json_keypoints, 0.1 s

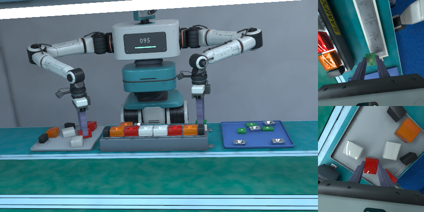R 384 -286 32, 0 0 -100, -90 -43 0, 45. L 398 243 67, 1 1 -100, -98 21 -1, 33. Base. Camera 1877 176 659, -94 -7 -33, -5 100 -7
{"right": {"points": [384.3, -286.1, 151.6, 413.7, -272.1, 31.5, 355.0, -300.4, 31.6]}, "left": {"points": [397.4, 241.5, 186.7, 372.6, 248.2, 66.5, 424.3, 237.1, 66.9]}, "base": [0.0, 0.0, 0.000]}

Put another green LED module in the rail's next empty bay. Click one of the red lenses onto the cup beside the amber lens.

{"right": {"points": [384.6, -286.2, 151.4, 409.5, -274.3, 31.4, 359.7, -298.2, 31.4]}, "left": {"points": [386.1, 190.1, 186.7, 376.6, 191.7, 66.6, 396.7, 188.1, 66.7]}, "base": [-0.2, 0.0, 0.000]}
